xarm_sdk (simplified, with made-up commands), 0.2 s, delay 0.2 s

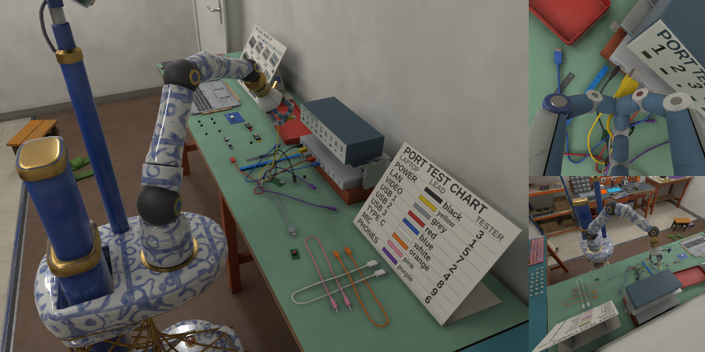R 571 383 988, 53 4 -85, 17 -98 6, 0, tips 0 -7 133, 7 3 130, -4 8 134. Base. Camera 26 -916 1722, 27 77 -57, 94 -35 -3
arm.set_servo_cartesian([571.0, 383.2, 987.9, 176.1, -31.8, 12.1])
arm.set_gripper_position(0)
arm.move_thumb(0.0, -6.6, 132.5)
arm.move_index(6.9, 3.1, 130.3)
arm.move_middle(-3.6, 8.3, 134.2)
base.move(0.0, 0.0, 0.0)

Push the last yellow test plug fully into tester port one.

arm.set_servo_cartesian([595.1, 384.7, 976.8, 182.0, -29.9, 6.5])
arm.set_gripper_position(83)
arm.move_thumb(0.0, 10.4, 118.5)
arm.move_index(-12.1, -6.9, 113.3)
arm.move_middle(17.4, -9.7, 109.2)
base.move(0.2, 0.0, 0.0)
